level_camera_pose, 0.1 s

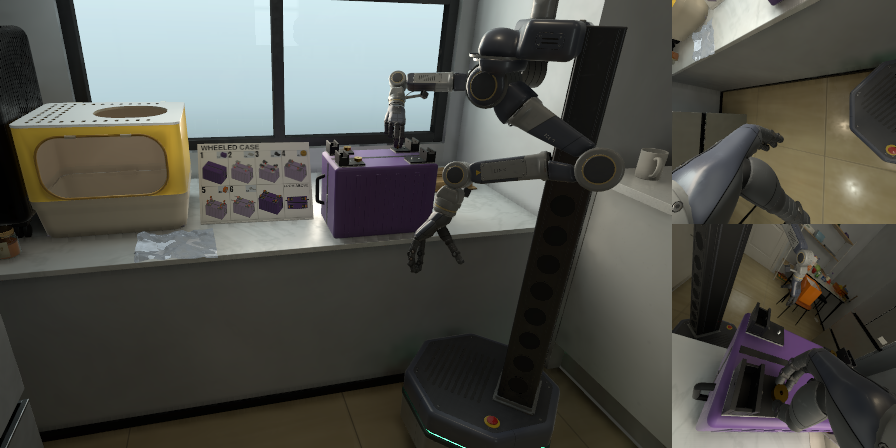R 245 427 1695, 1 100 -1, -12 -1 -99, 19, tips 14 31 123, 24 65 125, 6 64 125, -10 40 63, -21 39 57. L 283 579 1050, 25 86 -44, 80 -44 -41, 96, tips 15 12 123, 21 -106 124, 4 -106 125, -13 -107 122, -28 -104 102. Base. Camera 1392, 1 41 91, 100 -3 0
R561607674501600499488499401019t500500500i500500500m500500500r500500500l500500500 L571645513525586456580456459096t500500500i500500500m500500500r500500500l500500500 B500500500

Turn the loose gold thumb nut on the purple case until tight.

R562607674500600498450498414004t503519494i498490497m500492497r500500498l501501499
